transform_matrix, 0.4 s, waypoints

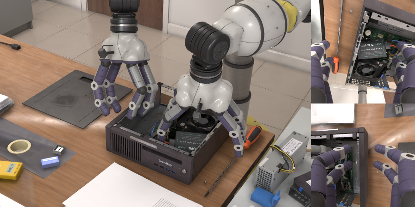R 997 115 101, 30 24 -92, 11 -97 -22, 70, tips 29 -48 235, 29 48 235, -29 48 234, -29 -48 234. L 935 364 78, -16 -6 -99, 36 -93 0, 202, tips 30 115 234, 29 -115 234, -29 -116 235, -29 115 234. Camera 1924 924 930, -67 -50 -55, -61 79 2
right matrix: 0.948 0.107 0.298 0.997 0.035 -0.971 0.239 0.115 0.315 -0.216 -0.924 0.101; gripper: 0.070; thumb: 0.029 -0.048 0.235; index: 0.029 0.048 0.235; middle: -0.029 0.048 0.234; ring: -0.029 -0.048 0.234
left matrix: 0.920 0.358 -0.158 0.935 0.353 -0.934 -0.063 0.364 -0.170 0.002 -0.985 0.078; gripper: 0.202; thumb: 0.030 0.115 0.234; index: 0.029 -0.115 0.234; middle: -0.029 -0.116 0.235; ring: -0.029 0.115 0.234

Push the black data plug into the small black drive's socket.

right matrix: 0.946 0.106 0.305 1.001 0.034 -0.972 0.232 0.117 0.321 -0.209 -0.924 0.083
left matrix: 0.922 0.356 -0.150 0.937 0.352 -0.934 -0.058 0.362 -0.161 0.001 -0.987 0.063; index: 0.029 -0.115 0.235; ring: -0.029 0.115 0.235
